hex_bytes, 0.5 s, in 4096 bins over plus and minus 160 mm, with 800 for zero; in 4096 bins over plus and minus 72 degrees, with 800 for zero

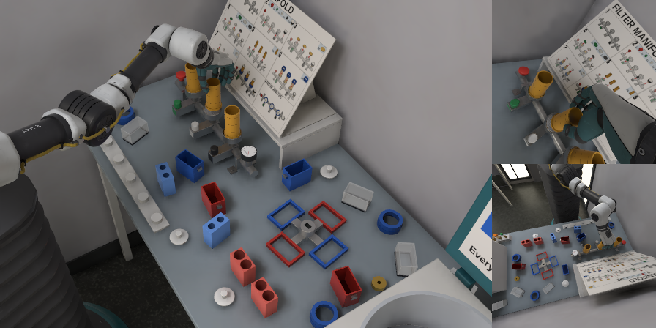R -91 1003 1199, 0 100 0, 50 0 87, 34, tips 15 21 124, 21 69 125, 4 71 125, -12 64 122, -28 66 110. Base. Camera 1186, 0 74 67, 100 0 0

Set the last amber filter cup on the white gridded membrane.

80C7E8813800800800CCC800800800800800800800800800800800800800800800800800800
